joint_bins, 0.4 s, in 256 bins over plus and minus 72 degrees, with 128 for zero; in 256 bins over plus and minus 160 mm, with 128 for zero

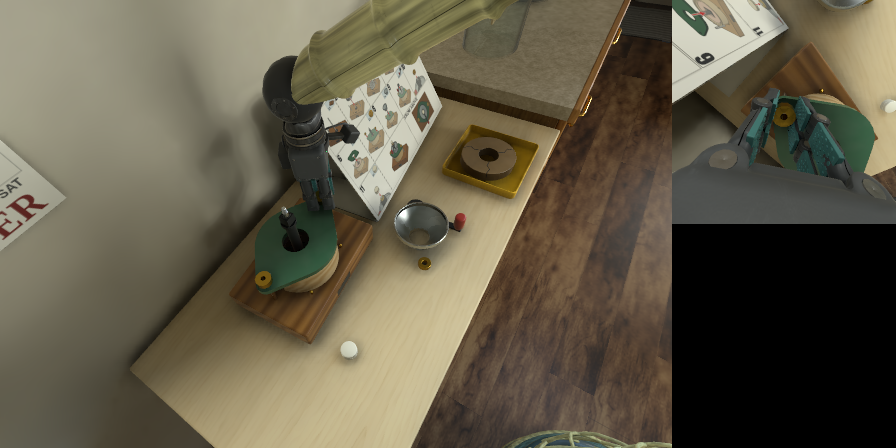R joints 135 4 18 82 -19 -57 163, 858 -119 143, 0 0 -100, -60 80 0, 23. Torso joints 576. Camera 526 183 675, 41 -41 -82, -80 -58 -12

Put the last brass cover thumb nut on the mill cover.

128 128 128 128 128 128 128 88 128
